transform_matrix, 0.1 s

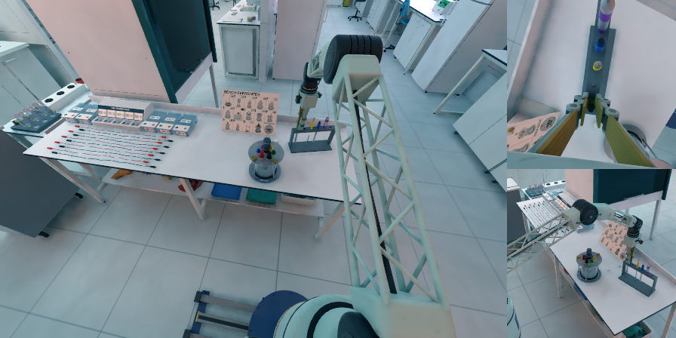R 1073 98 190, 0 0 -100, -96 -28 0, 18. Base. Camera 55 224 945, 62 11 -78, 18 -98 0
matrix: 0.280 -0.960 0.000 1.073 -0.960 -0.280 0.000 0.098 0.000 0.000 -1.000 0.190; gripper: 0.018
base: 0.000 0.000 0.000

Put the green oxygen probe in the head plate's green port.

matrix: 0.281 -0.960 -0.001 1.074 -0.960 -0.281 0.000 0.098 0.000 0.001 -1.000 0.193; gripper: 0.001
